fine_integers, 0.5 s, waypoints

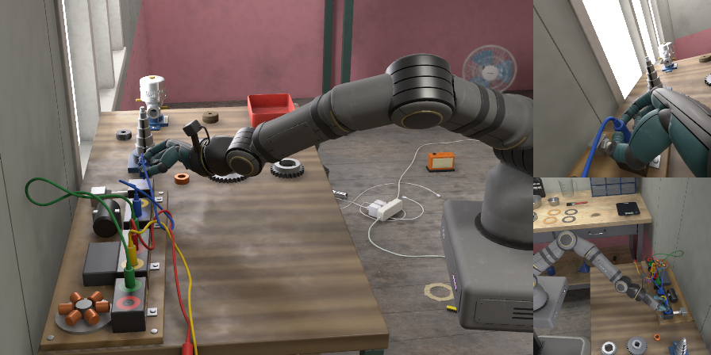R 708 -39 81, 89 25 -39, 27 -96 0, 4, tips 13 26 90, 16 47 91, 6 38 52. Camera 371 1163 645, 9 -90 -43, -100 -9 0
70817,-3872,8094,-24784,-3464,-16409,374,1342,2646,9026,1560,4737,9135,551,3824,5246

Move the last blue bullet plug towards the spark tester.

71380,-4100,7022,-24643,-3225,-16272,45,1674,3650,8621,1683,3819,8609,553,3778,5282
